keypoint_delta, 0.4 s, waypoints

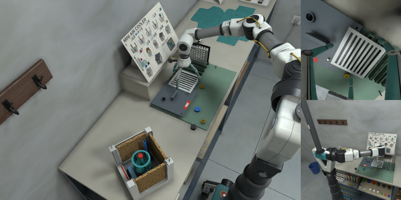R 125 1160 1086, -1 100 -2, 53 3 85, 175, tips 0 -72 200, 91 53 196, -91 53 196. Base. Camera 1217, -5 78 63, 100 7 0

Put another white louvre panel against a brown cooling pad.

R501520500501500503496500496t500500500i500500501m500500501 B500500500
